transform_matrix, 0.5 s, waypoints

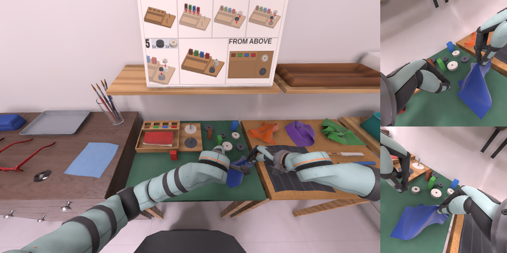R 410 -238 102, 0 34 -94, 100 0 0, 0, tips 13 38 105, 13 49 106, 6 38 54. L 410 -136 102, -1 -37 -93, -100 0 1, 0, tips 11 -33 105, 15 -41 105, 5 -36 60. Base. Head 0 37. Camera 178 -2 567, 66 0 -75, 0 -100 0
right matrix: 0.000 1.000 0.003 0.410 0.940 -0.001 0.340 -0.238 0.340 0.003 -0.940 0.102; gripper: 0.000; thumb: 0.013 0.038 0.105; index: 0.013 0.049 0.106; middle: 0.006 0.038 0.054
left matrix: 0.001 -1.000 -0.008 0.410 -0.927 0.003 -0.374 -0.136 0.374 0.008 -0.927 0.102; gripper: 0.000; thumb: 0.011 -0.033 0.105; index: 0.015 -0.041 0.105; middle: 0.005 -0.036 0.060
base: 0.000 0.000 0.000
head: -0.002 0.650

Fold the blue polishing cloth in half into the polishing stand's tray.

right matrix: 0.000 1.000 0.003 0.411 0.940 -0.001 0.340 -0.242 0.340 0.003 -0.940 0.095; thumb: 0.013 0.048 0.101; index: 0.014 0.041 0.104; middle: 0.005 0.037 0.054
left matrix: 0.001 -1.000 -0.008 0.411 -0.927 0.002 -0.374 -0.137 0.374 0.008 -0.927 0.100; gripper: 0.001; thumb: 0.012 -0.025 0.105; index: 0.014 -0.053 0.107; middle: 0.005 -0.036 0.062
